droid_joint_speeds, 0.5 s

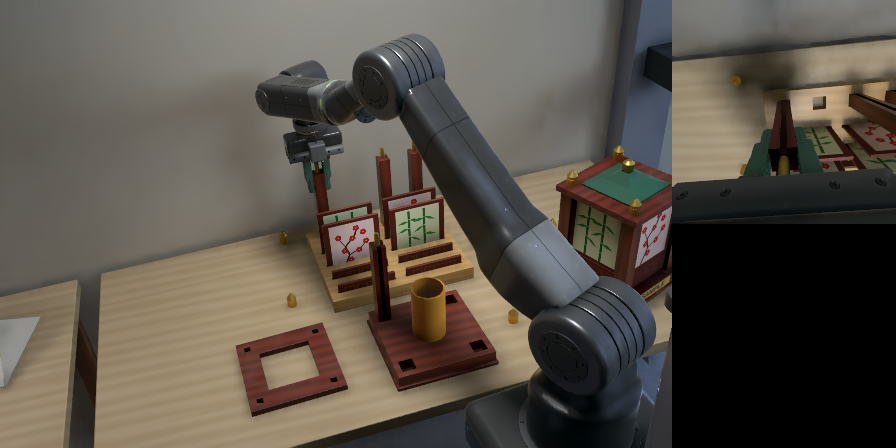R joints -20 59 43 0 78 24, 728 177 164, 0 0 -100, -6 -100 0, 24. Torso joints 450. Camera -479 452 899, 80 -20 -56, -31 -95 -10

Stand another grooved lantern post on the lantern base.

[0.00, -0.05, -0.07, 0.00, 0.12, 0.00, 1.00, 0.000]
